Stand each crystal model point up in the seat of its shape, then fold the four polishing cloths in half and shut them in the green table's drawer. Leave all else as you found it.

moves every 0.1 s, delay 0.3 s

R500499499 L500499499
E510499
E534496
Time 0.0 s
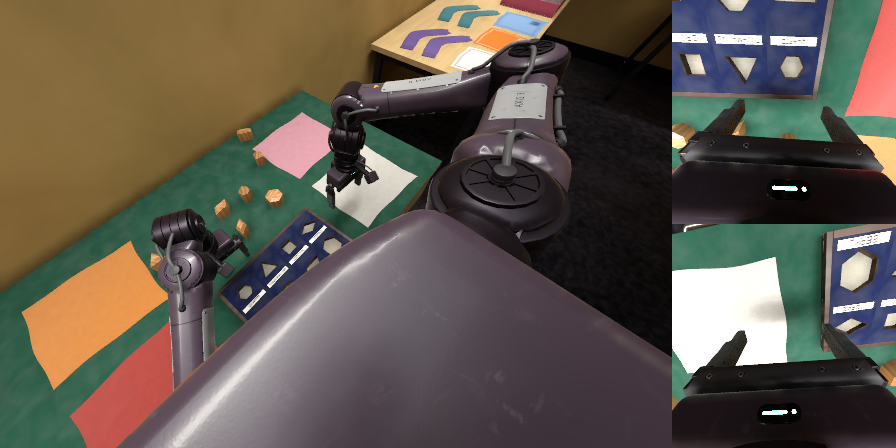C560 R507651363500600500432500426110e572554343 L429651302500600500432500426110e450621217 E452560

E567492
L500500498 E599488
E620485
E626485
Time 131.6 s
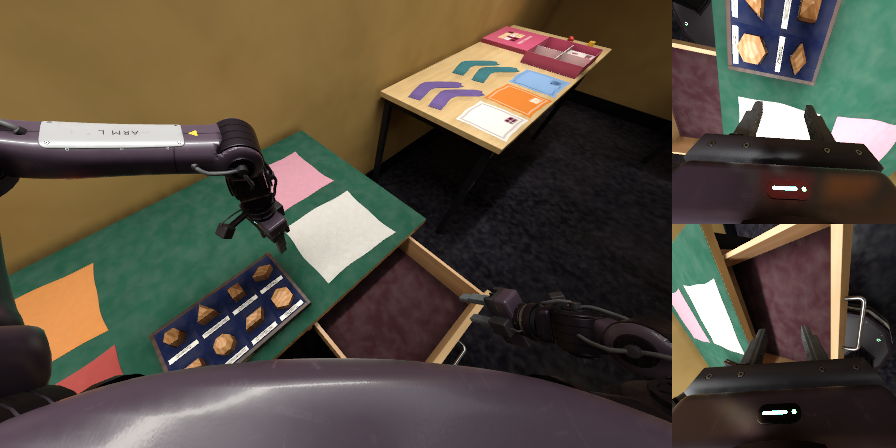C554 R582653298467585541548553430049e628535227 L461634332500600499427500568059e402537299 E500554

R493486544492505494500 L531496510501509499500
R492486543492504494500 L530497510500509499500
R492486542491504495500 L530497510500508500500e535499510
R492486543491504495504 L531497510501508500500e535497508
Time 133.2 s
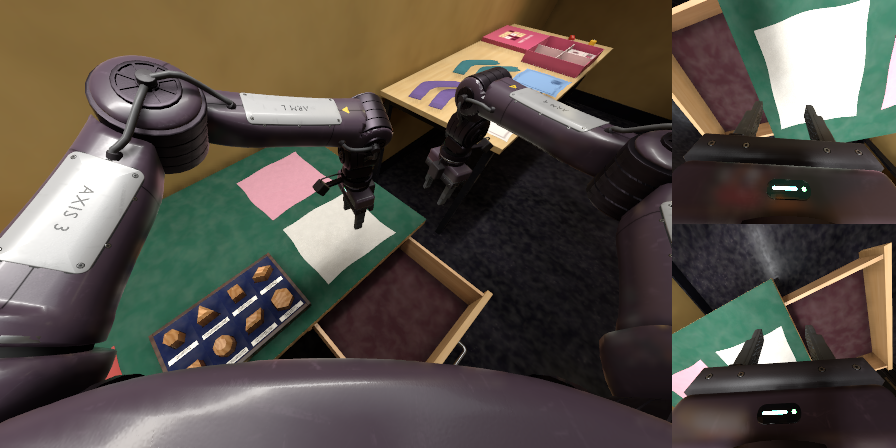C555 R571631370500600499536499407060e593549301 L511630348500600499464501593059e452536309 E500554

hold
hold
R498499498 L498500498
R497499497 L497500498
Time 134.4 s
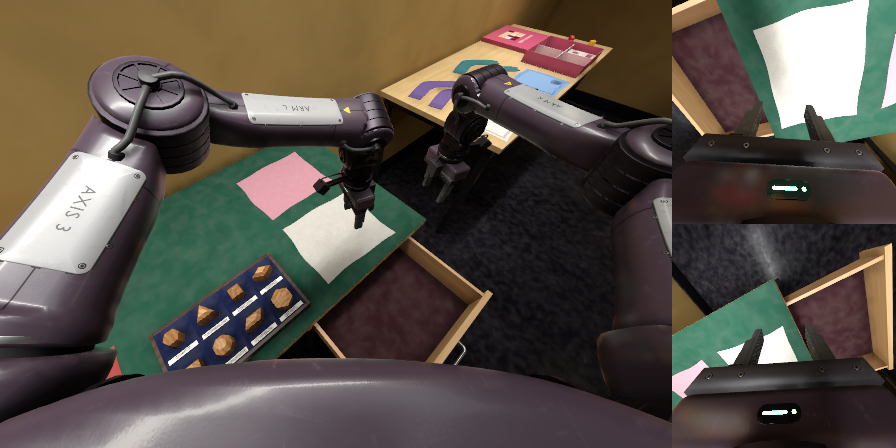C554 R571631371500600499536499407060e592549302 L511630349500600500464500593059e452536310 E500554

B523510519
B528513524
B533515529
B537516532
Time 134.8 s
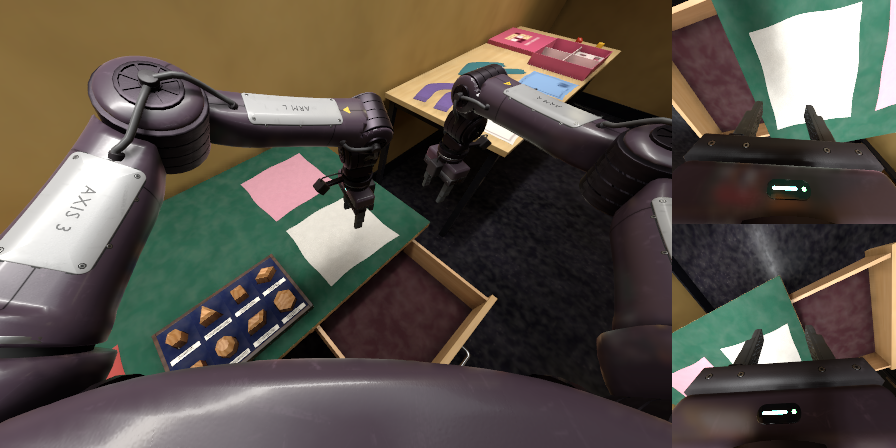C554 R570631372500600500536500407060e590549304 L510630350500600500464500593059e451537311 E500554

B539518534
B541519536
B542519538
B541519538
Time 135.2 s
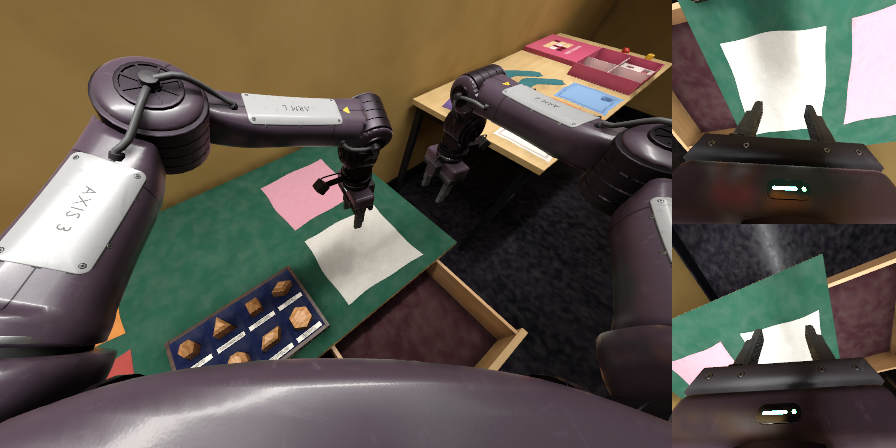C554 R570631371500600499536499407060e591549302 L511631349500600500464500593059e452537310 E500554

B540519536
B538518533
B535516531
B531514528
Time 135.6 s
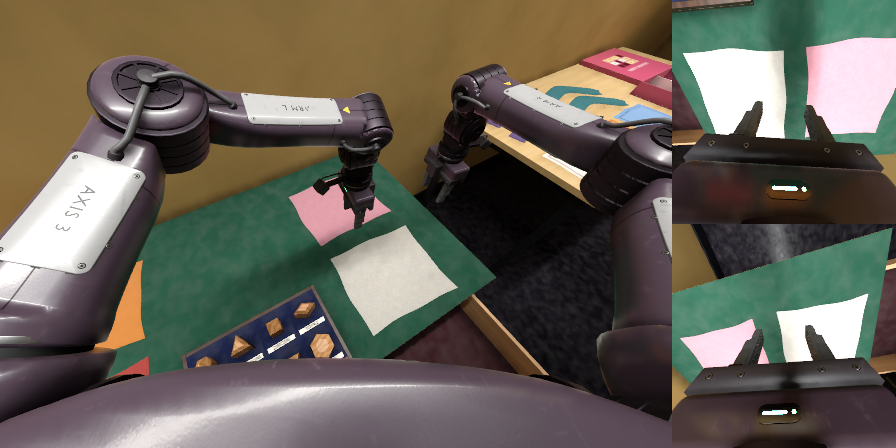C555 R570631371500600499536499407060e591549302 L511631349500600500464500593059e451536309 E500554

L500498497 B527511523
B521509518
B514506513
B507504507
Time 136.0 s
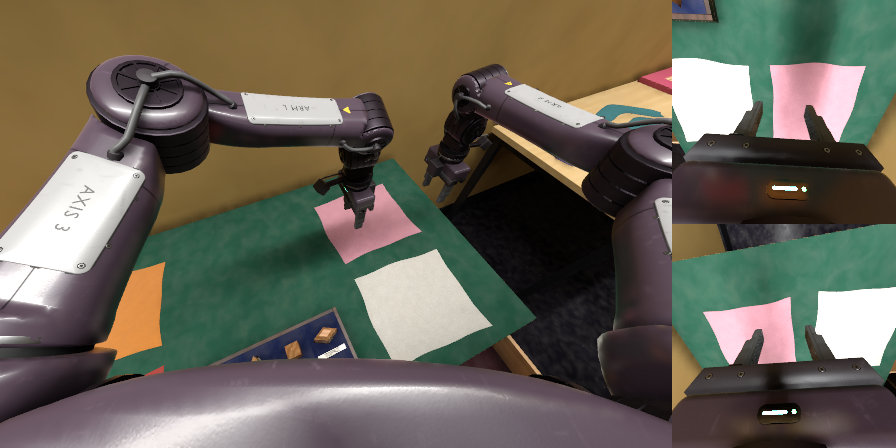C555 R571631371500600499536499407060e592549301 L511630348500600500464500593059e452536309 E500554

hold
hold
hold
hold
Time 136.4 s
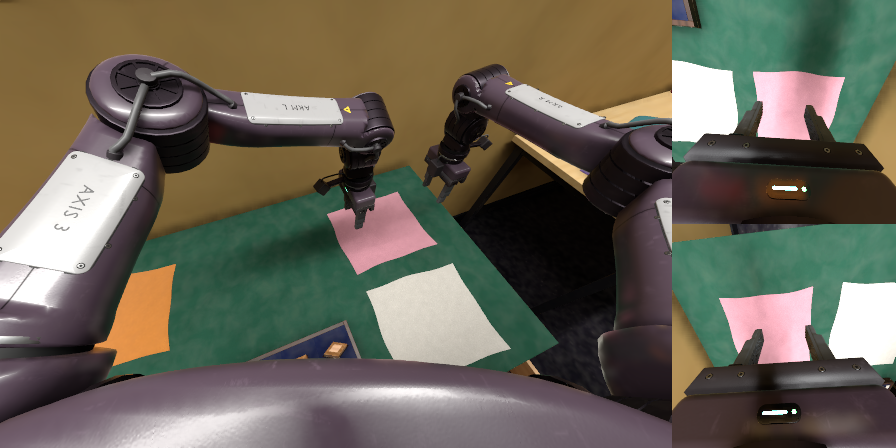C555 R571631370500600499536499407060e593549300 L511630348500600499464500593059e452536308 E500554

hold
hold
hold
hold
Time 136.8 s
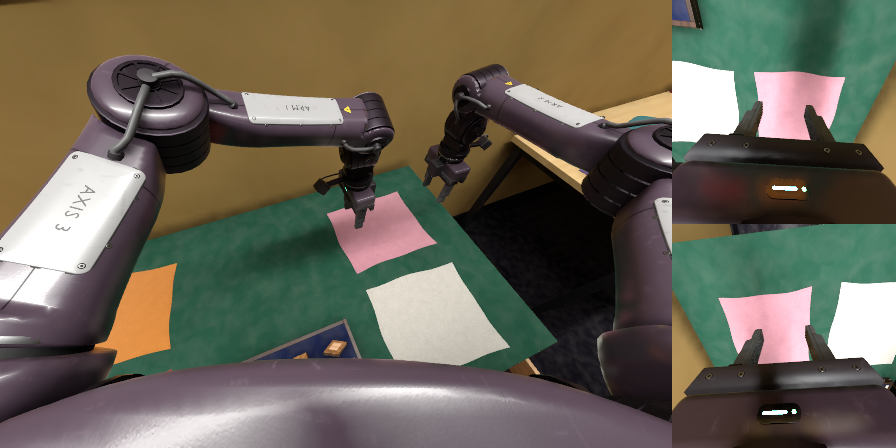C554 R571631371500600500536500407060e591549302 L511630349500600500464500593059e452536310 E500554

hold
hold
R499501499 L499501499
R498505498e495507503 L498506499e503508500
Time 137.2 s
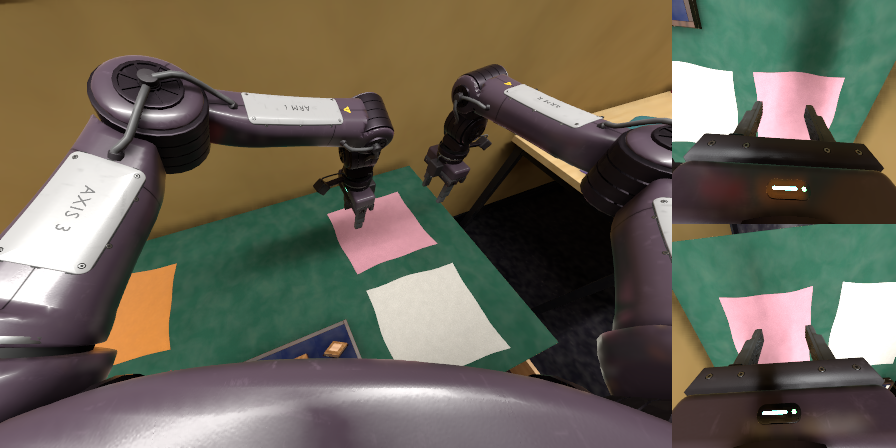C554 R571631371500600499536499407060e592549302 L511630349500600500464500593059e452536310 E500554

R498512498e495515503 L498513499e503516500
R499519498e495521503 L499519498e503522500
R500524498e495524503 L499523499e504524500
R499525498e495524503 L499525499e504525500
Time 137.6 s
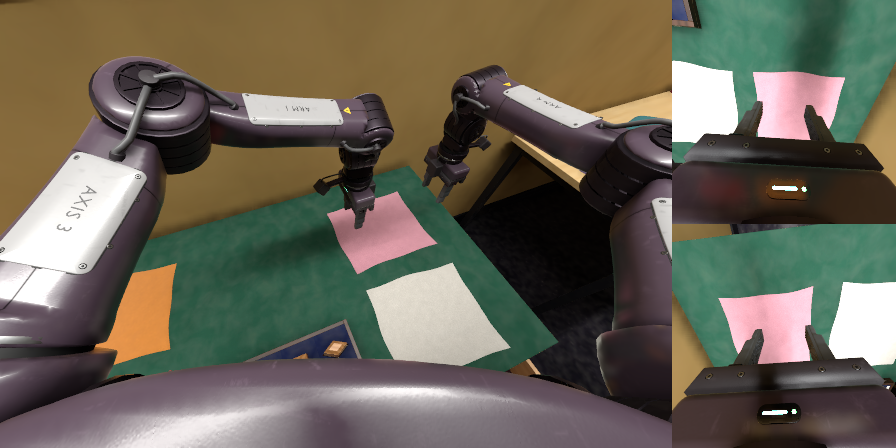C554 R571631371500600499536499407060e592549302 L511631349500600500464500593059e452537310 E500554

R499522498e495523503 L499523498e503525500
R498520499e495523503 L499521498e503524500
R499519498e495523503 L498519498e503523500
R499519498e495522503 L499519499e503522500
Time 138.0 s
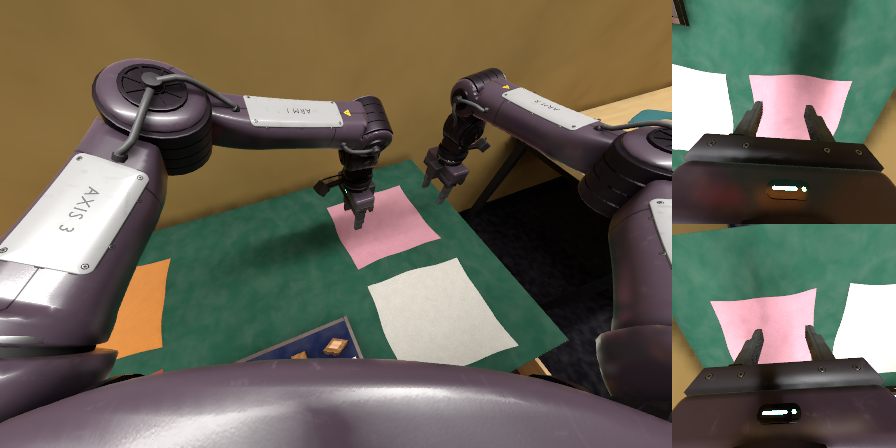C554 R571633371500600499536499407060e591550302 L511632349500600500464500593059e452537310 E500554

R499517498e495520502 L499518499e503521500
R499517498e495519503 L499518499e503521500
R499516498e495519503 L499516498e503519500
R499515499e495517503 L499514498e503517500
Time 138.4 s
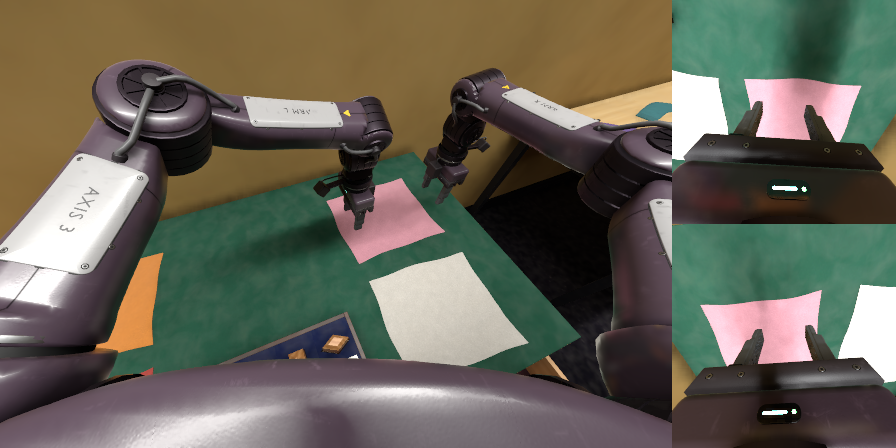C554 R571633371500600499536499407060e591550302 L511632349500600500464500593059e452537310 E500554

R499510498e496514502 L499510499e502515499
R499503498e496509502
hold
L499499498
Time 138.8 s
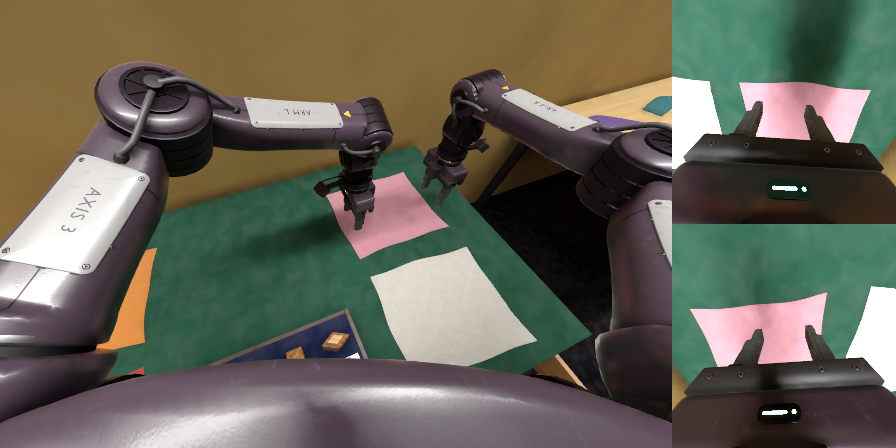C554 R571633371500600499536499407060e591550302 L511632349500600500464500593059e452538310 E500554

hold
hold
R498503503 L497503503
R497507507500500500497 L496507507500500500497
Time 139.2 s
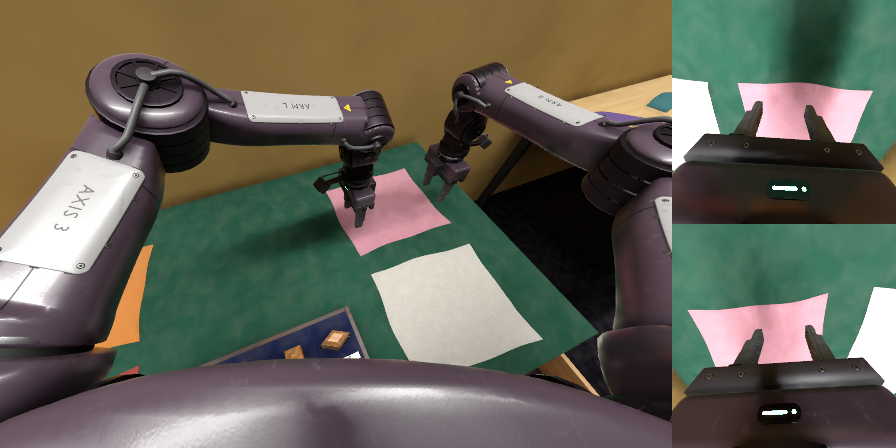C554 R571630371500600499536500407060e592549302 L511630349500600500464500593059e452536310 E500554

R495512513500499500500e472502512 L494513511500499500500
R493516517e463501516 L493517515
R493517519e456507516 L493519516
R494518516e454515513 L493520513501499499500
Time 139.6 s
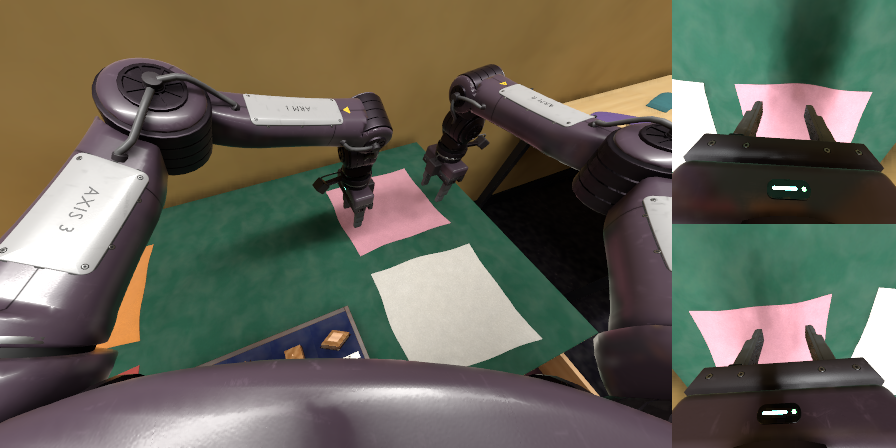C554 R570632373500600499536499407060e589550304 L511631351500600500464500593059e453537310 E500554

R496517510501499500500 L495519508
R498515504 L497515504
R499511499501500499500 L499511500
R499507497 L499507499
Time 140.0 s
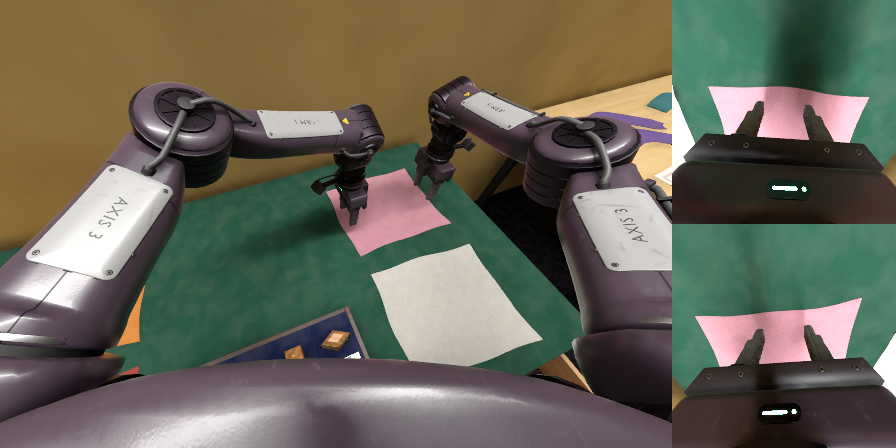C555 R568640381500600499537499407057e572552309 L508640357500600499463501593056e456543310 E500554

L499503499
hold
hold
hold
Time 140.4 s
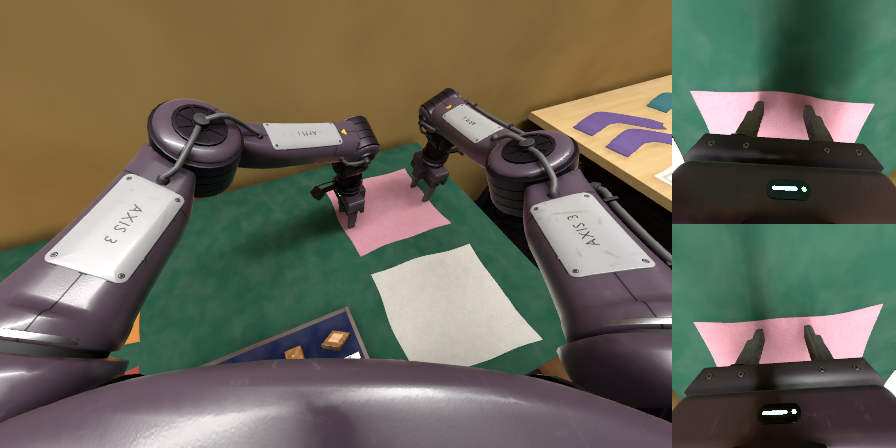C554 R568646384500600500537500407057e565557310 L508646359500600500463500593056e457547310 E500554

hold
hold
L499499498
hold
L499499498
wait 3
R499500495 L499500498
R499501495 L499501498
hold
R499500496 L499501499
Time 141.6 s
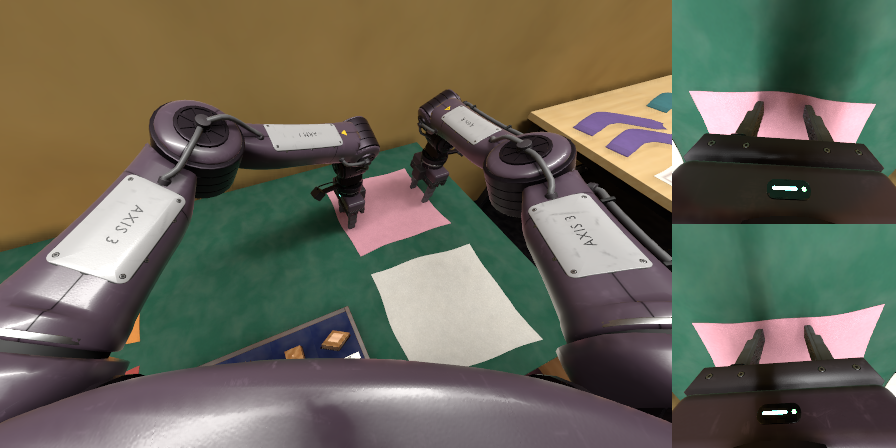C554 R568646384500600500537500407057e565558310 L508646359500600500462500593056e457547310 E500554

R499500496
L498501498
R499501495500500500497 L498501498500500500497
L499501498500500500508
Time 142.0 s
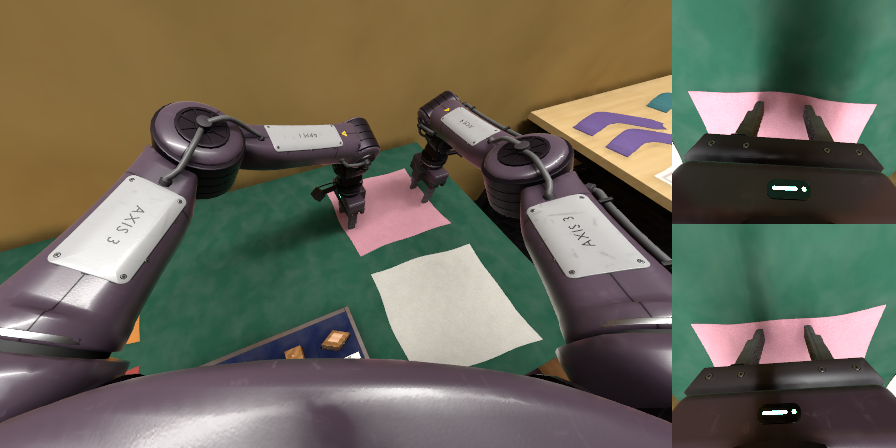C554 R568647384500600500537500407057e564558311 L508647359500600500462500593056e457548310 E500554

hold
R499501495500500500494 L499502499500500500490
hold
hold
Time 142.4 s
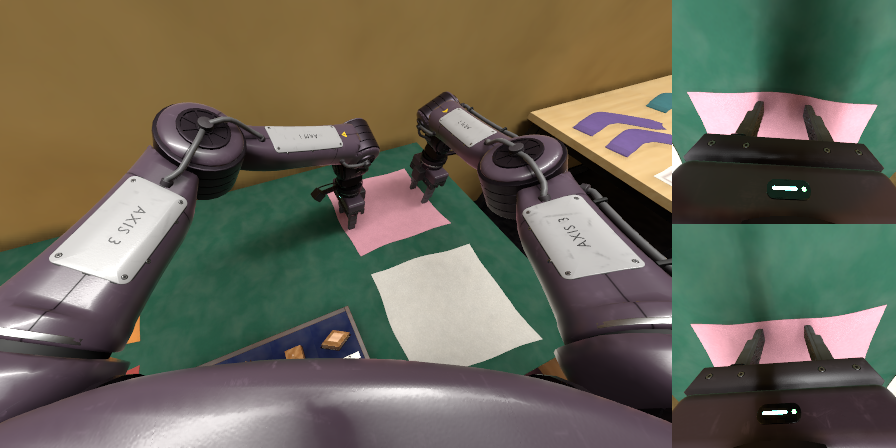C554 R568647384500600500537500407054e564559311 L508647359500600500463500593056e457548311 E500554

hold
R499502495 L498502499500500500504
hold
R499501495
L499502498
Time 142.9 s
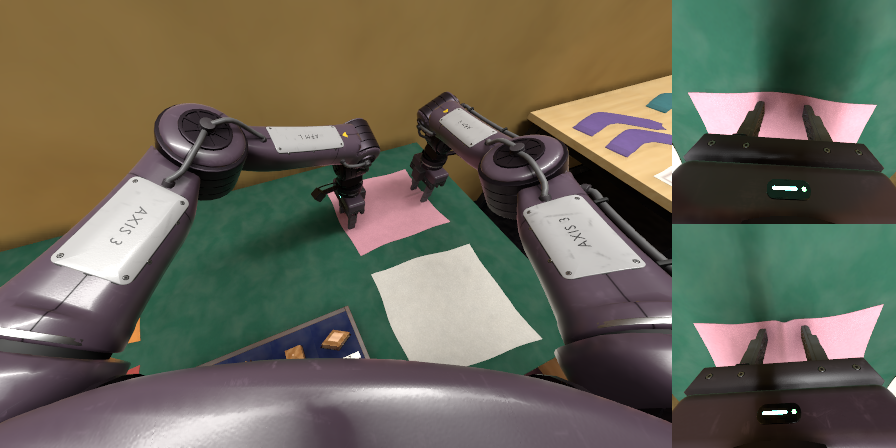C554 R568647384500600500537500407048e564559311 L508647359500600500463500593054e458548311 E500554

R499501495500500500494 L499502498500500500494
hold
hold
R499502495
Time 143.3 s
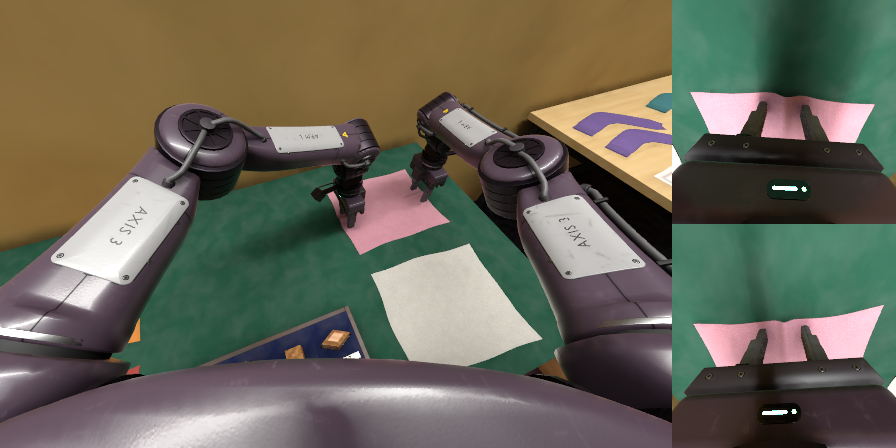C554 R568647384500600500537500407048e564559311 L508647359500600500463500593048e458548311 E500554

hold
R499501496 L499501499
R499501496500500500493 L499502499500500500493
hold
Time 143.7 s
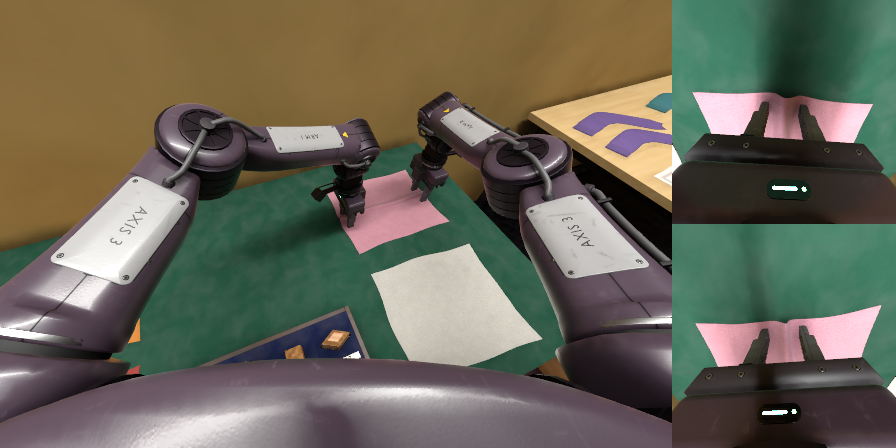C554 R568647384500600500537500407042e565558311 L508647359500600500463500593042e458548311 E500554

R499502495
hold
R499501495500500500494 L499502498500500500494
hold
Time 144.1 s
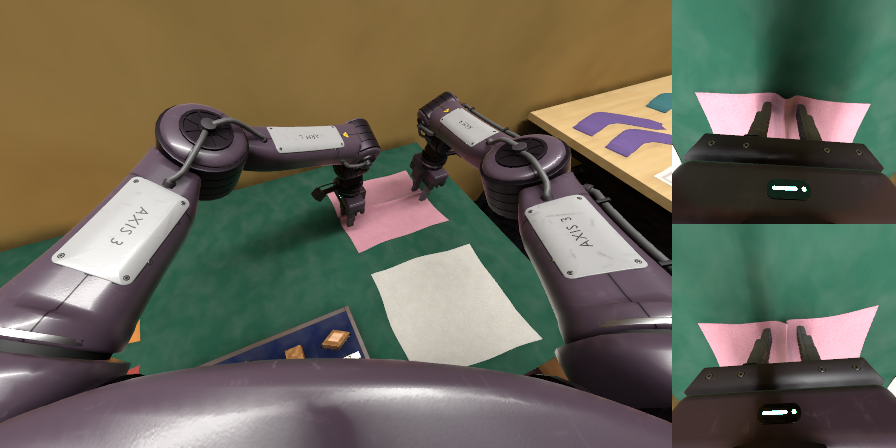C554 R568647384500600500537500407035e564558311 L508647359500600500463500593035e458548311 E500554

hold
R499502496
R499501496500500500494 L498502499500500500494
hold
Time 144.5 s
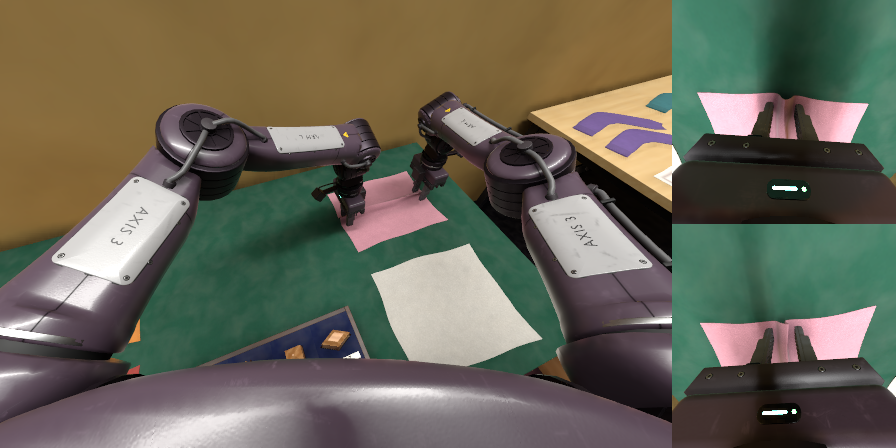C554 R568647384500600500537500407030e565558311 L508647359500600500463500593030e458548311 E500554

hold
hold
R499502496500500500494 L499502499500499500493
hold
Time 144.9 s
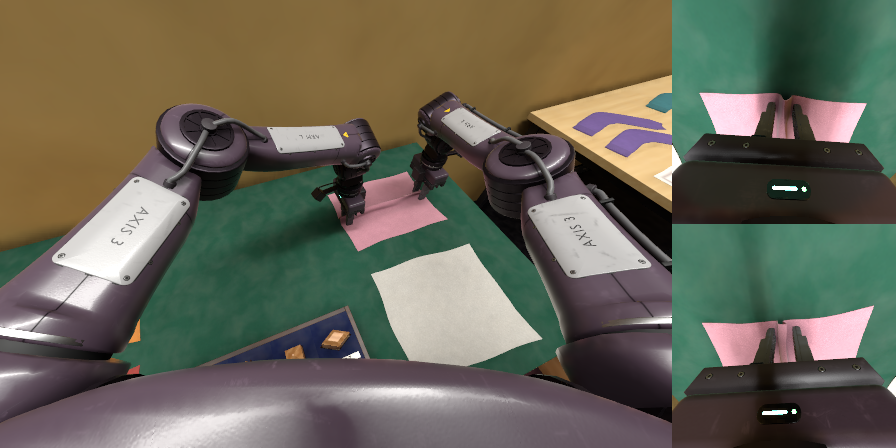C554 R568647384500600500537500407024e565558311 L508647359500600500463500593024e458548311 E500554

R499501496 L499502498
hold
R499502496500500500493 L499502498500500500494
hold
R499501496
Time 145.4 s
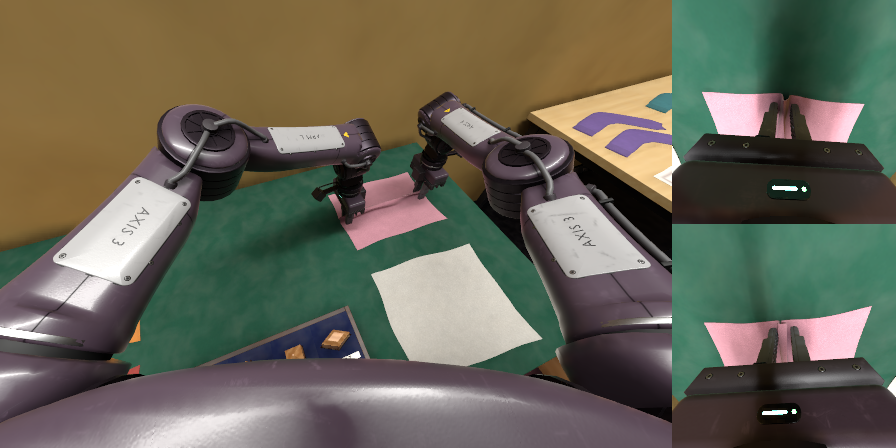C554 R568647384500600500537500407018e565558311 L508647359500600500462500592017e459548311 E500554

hold
R499501496500500500496 L499502498500500500496
hold
R499502496
hold
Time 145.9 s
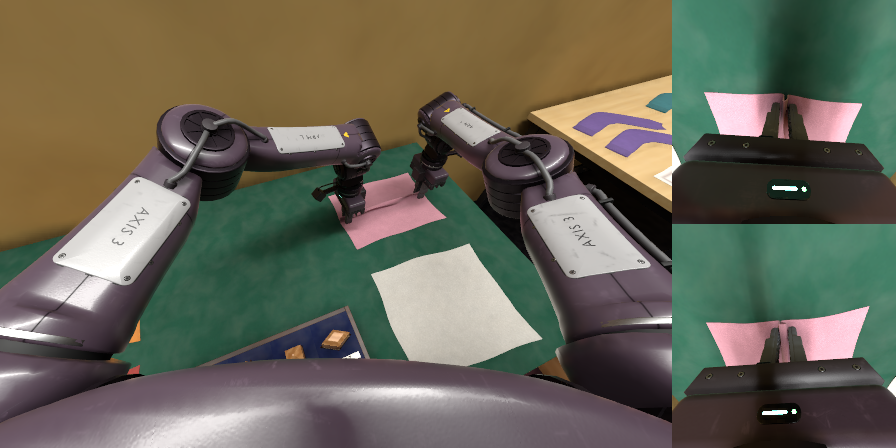C554 R568647384500600500537500407012e565558311 L508647359500600500462500592011e458548311 E500554

R499501496500500500495 L498502499500500499495
hold
R499502497500499500495
R499502497500499500495
R499502497500500500500
